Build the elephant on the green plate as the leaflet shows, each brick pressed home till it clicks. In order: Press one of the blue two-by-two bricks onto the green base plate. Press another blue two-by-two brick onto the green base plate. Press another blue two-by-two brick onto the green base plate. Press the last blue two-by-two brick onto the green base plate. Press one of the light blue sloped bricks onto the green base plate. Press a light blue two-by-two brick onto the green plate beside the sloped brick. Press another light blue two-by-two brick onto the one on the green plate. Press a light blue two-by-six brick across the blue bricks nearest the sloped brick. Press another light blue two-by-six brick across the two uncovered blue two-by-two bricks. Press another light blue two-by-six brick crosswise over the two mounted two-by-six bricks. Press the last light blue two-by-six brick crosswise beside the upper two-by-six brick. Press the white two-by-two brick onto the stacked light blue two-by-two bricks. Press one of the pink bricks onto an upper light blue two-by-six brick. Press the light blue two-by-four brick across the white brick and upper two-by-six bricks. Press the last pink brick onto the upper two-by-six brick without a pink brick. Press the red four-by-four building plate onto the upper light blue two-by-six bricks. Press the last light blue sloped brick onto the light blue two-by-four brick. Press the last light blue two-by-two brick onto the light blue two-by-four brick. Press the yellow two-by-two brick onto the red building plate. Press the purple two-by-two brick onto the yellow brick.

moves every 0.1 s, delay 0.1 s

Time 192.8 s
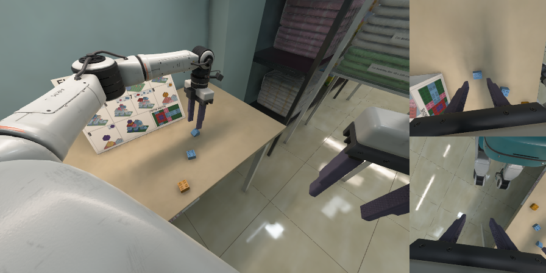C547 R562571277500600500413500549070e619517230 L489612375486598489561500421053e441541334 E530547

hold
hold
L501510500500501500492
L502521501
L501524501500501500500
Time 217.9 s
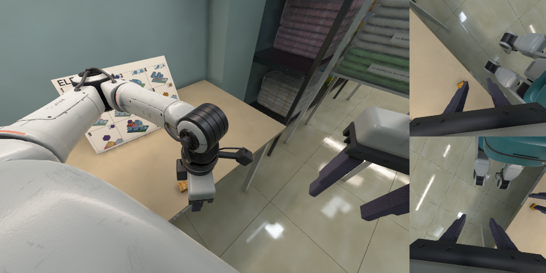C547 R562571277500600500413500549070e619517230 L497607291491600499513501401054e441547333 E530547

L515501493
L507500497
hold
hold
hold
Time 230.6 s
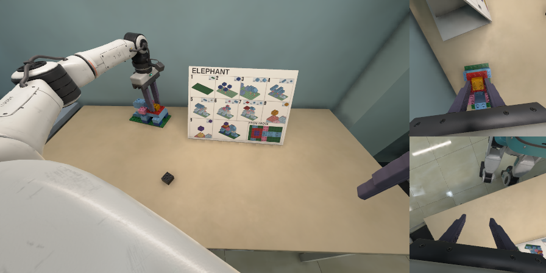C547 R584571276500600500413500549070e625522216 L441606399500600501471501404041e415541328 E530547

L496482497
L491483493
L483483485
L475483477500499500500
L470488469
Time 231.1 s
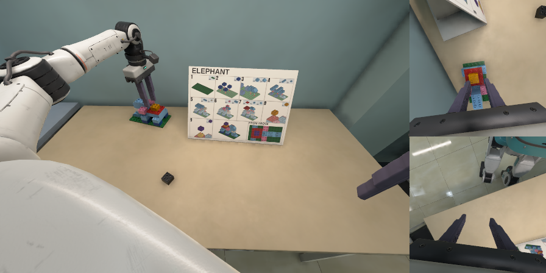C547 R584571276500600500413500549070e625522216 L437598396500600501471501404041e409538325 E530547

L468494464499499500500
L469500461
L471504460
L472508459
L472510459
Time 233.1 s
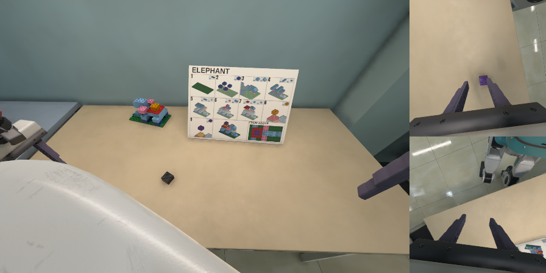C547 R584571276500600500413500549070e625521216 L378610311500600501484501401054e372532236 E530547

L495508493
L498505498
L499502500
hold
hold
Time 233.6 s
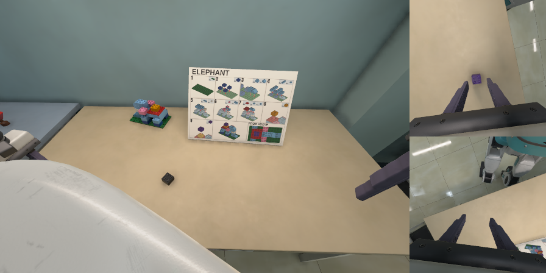C547 R584572276500600500413500549070e625522215 L375614306500600500484500401054e373532232 E530547

L500509502500500500492
L500517504500501500500
L500520504
L500520502
L500516500
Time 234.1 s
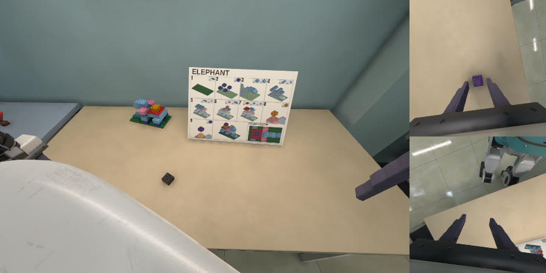C547 R584572276500600500413500549070e625522215 L375621308500600500483500401046e372533235 E530547

L500511500e499507502
Le500504501
L500502501500500500460
L500501500500500500460
L500500500500500500469
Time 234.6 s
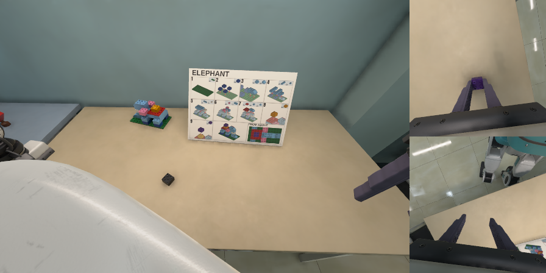C547 R584573276500600500413500549070e626522215 L375626308500600500483500401030e372536236 E530547

hold
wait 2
L500493500
L501486501
L504484504
L508486510e498499507
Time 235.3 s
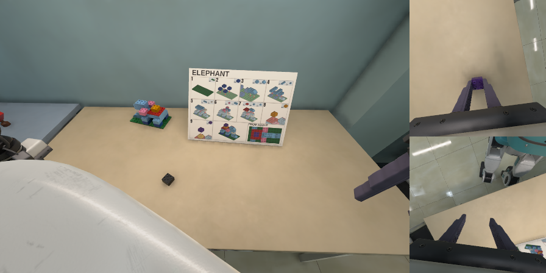C547 R584573276500600500413500549070e626522215 L375622308500600500484500401030e372534236 E530547

L514489520e496504519
L520491529500501500500
L526490535
L528489539500502499500
L530490540e498506546
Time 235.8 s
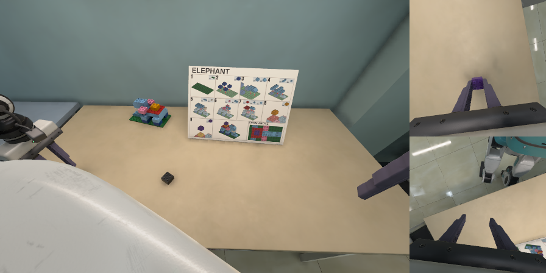C547 R584571276500600500413500549070e625521215 L384614320500600500483500402030e369533248 E530547

L530490541501502500500
L529489541501502500500
L529489540500502500500
L530489540500502500500
L530489540
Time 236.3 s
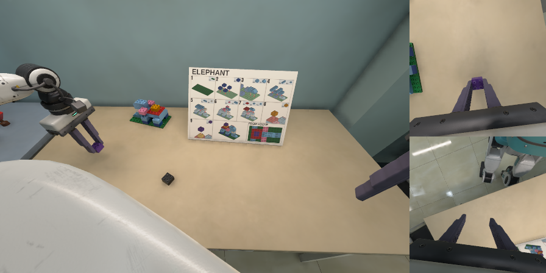C547 R584572276500600500413500549070e625522215 L401609345500600499478499402030e372535279 E530547

L530487540501502500500
L530487540501502500500
L529487540501502500500
L529488540
L529488541501502500500
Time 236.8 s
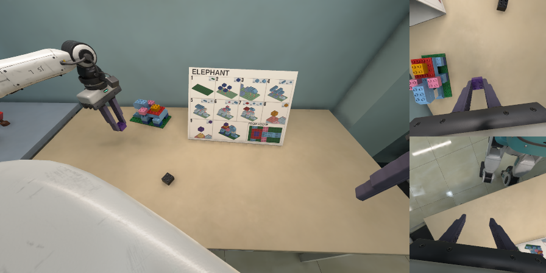C547 R584572276500600500413500549070e625522215 L418602367501600499475500403030e384537303 E530547

Re500500500 L529488541e534497538
L529488540501501501500
L529488540501501501500
L527490537501502500500
L523492533
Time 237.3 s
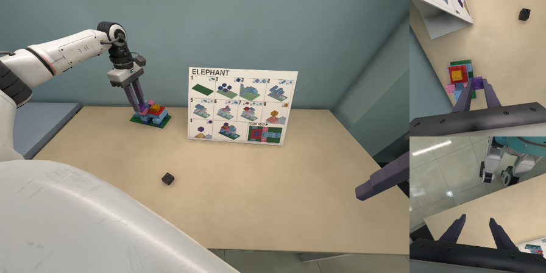C547 R584572276500600500413500549070e625522215 L432596387500600499473499404030e400535319 E530547

L518495526501501500500
L513500520501501501500
L506506511
L501510504
L500508500
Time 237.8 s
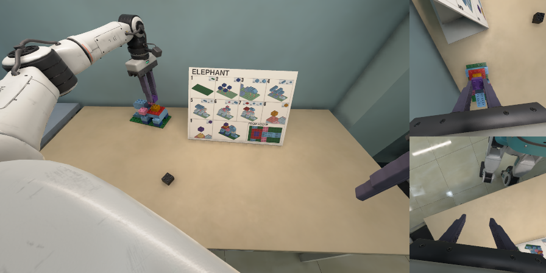C547 R584572276500600500413500549070e625522215 L441596399500600500471500404030e417535328 E530547

hold
L500500500
hold
L500501500
L501504500500500499500
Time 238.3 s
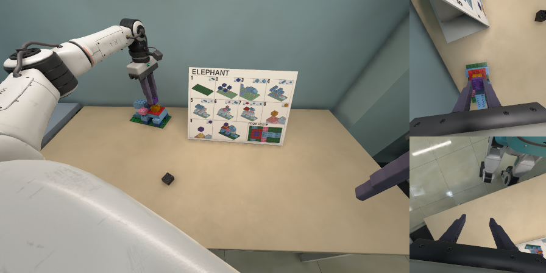C547 R584572276500600500413500549070e625522215 L441597399500600500471500404030e417535328 E530547

L500508500
L499509500
L500507500
L500504500
L500503500
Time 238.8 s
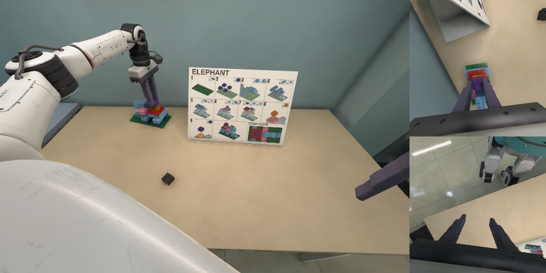C547 R584572276500600500413500549070e626522215 L441601399501600500471500404030e416537328 E530547

L499503501
L499502501
L500501500
L500503500
L500505500
L500508500
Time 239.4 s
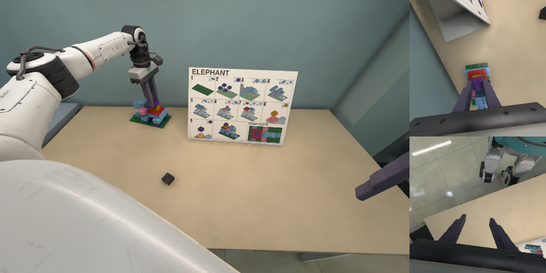C547 R584572276500600500413500549070e625522216 L441602400501600500471500404030e416537328 E530547

L500511500
L500514500
hold
hold
L500505500
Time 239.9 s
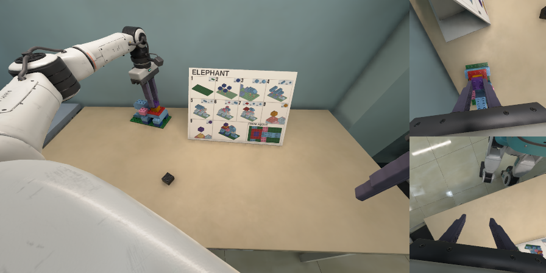C547 R584572276500600500413500549070e625522216 L441602400500600501471501404030e417537329 E530547

L500498500
L500496499
L501497499
L501500499
L500502500
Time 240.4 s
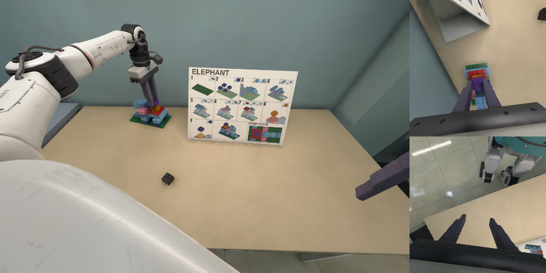C547 R584572276500600500413500549070e625522215 L441601399501600500471500404030e416537328 E530547

L499502501
L499502501
L500502500
L500503500
L500506500
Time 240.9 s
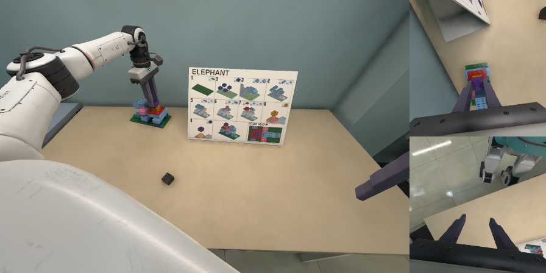C547 R584572276500600500413500549070e625522215 L441602399501600500471500404030e416537328 E530547

L500509500
L500513500
L500514500
L500514500
hold
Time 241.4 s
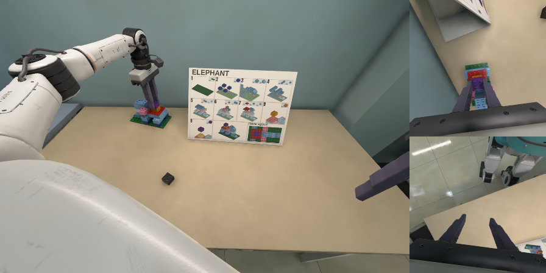C547 R584572276500600500413500549070e625522216 L441603400500600501471501404030e416538329 E530547

hold
L500507500
L500501500500500500511
L500499500
hold
hold
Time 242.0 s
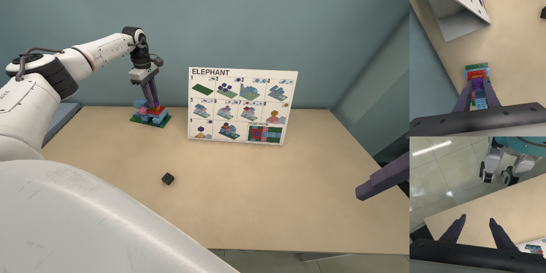C547 R584572276500600500413500549070e625522215 L441603399500600501471501404040e416537328 E530547

hold
hold
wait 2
L500494500
L500487499
L501485494
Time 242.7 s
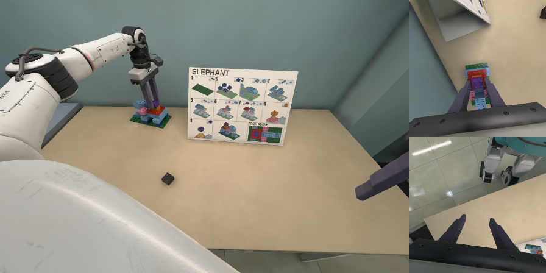C547 R584572276500600500413500549070e625522215 L441601399500600501471501404041e416536328 E530547

L502486487
L503487476
L504487467500500500529
L505488459
L505489454499500500500
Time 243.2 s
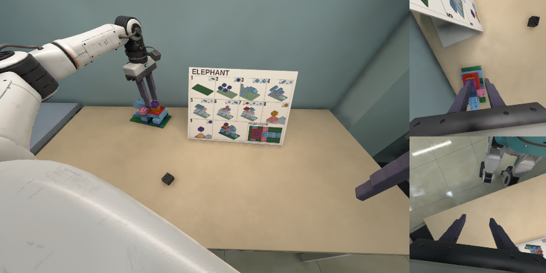C547 R584572276500600500413500549070e625522215 L442594389500600501471501404041e406535323 E530547

L505493451
L506497451
L506500453
L506500456
L506499462
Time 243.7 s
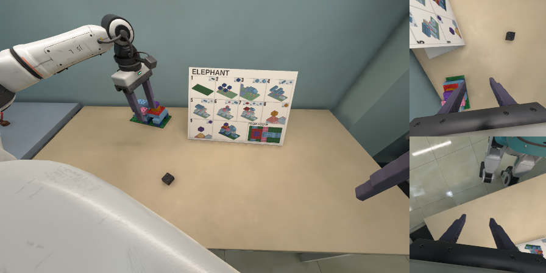C547 R584572276500600500413500549070e625522215 L446591362500600502471501404070e390536310 E530547

L505498469
L504498478
L502499486
L501499493
L501500497499500500500
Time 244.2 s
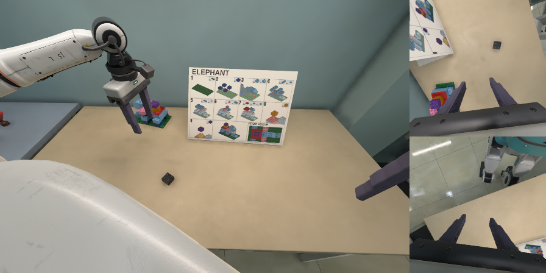C547 R584572276500600500413500549070e625522215 L447590349500600501471501404070e387536306 E530547

hold
hold
hold
hold
hold
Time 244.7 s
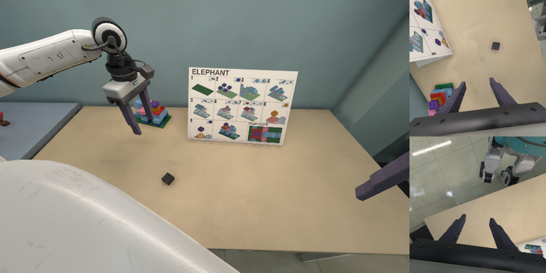C547 R584572276500600500413500549070e625522215 L448590349500600500471500404070e387536306 E530547

hold
hold
hold
hold
hold
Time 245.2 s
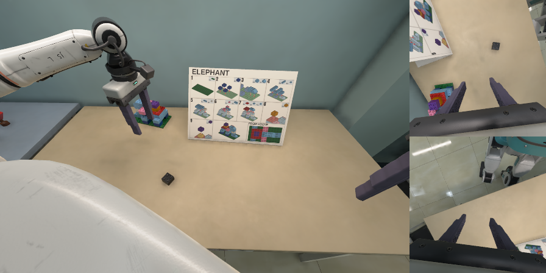C547 R584572276500600500413500549070e625522215 L448590349500600500471500404070e387536306 E530547

done
